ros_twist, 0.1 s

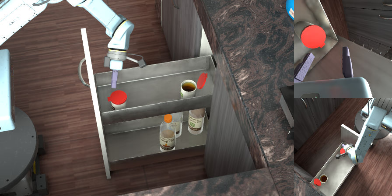R 543 -38 538, -26 -68 -68, -3 -70 71, 72. Camera 482 -1119 1869, 10 60 -80, 98 -19 -2

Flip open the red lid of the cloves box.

twist: {linear: {x: -0.055, y: -0.014, z: -0.037}, angular: {x: -0.10, y: 0.14, z: -0.02}}
gripper: {position: 0.072}
